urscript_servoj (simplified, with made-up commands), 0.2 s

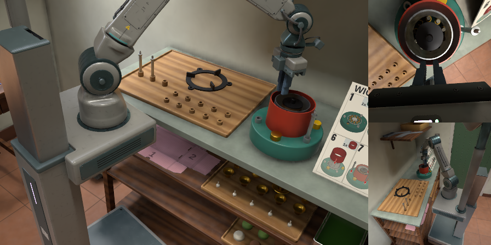R joints 28 33 -19 88 12 60 -25, 481 -366 215, 1 -1 -100, -42 -91 0, 14. Torso joints 586. Base. Camera -450 -823 786, 59 55 -59, 71 -71 4
servoj([0.4900, 0.5728, -0.3269, 1.5374, 0.2062, 1.0490, -0.4337])
rq_move(224)
set_torso([0.586])
set_base([0.000, 0.000, 0.0000])

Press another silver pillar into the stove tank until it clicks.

servoj([0.3734, 0.4712, -0.3300, 1.7226, 0.1915, 0.9657, -0.3077])
set_base([0.000, 0.000, -0.0004])
